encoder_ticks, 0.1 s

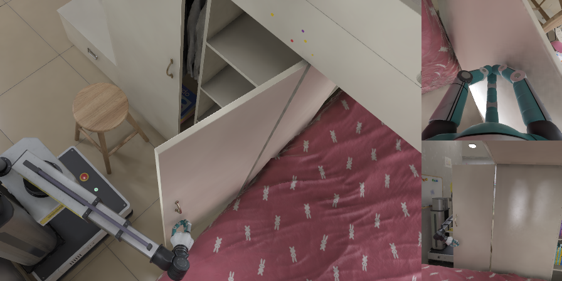R joints 78 127 128 52 -111 -136, 349 -557 623, 64 50 -58, 8 70 71, 0, tips 0 -7 147, 7 4 147, -6 4 147. Torso joints 285. Camera 64 -782 2356, 34 22 -91, 69 -72 9
2939,127,128,2636,782,500,0,0,-7,147,7,4,147,-6,4,147,285

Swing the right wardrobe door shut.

2932,116,117,2637,787,504,0,0,-2,145,1,0,144,1,-1,144,285
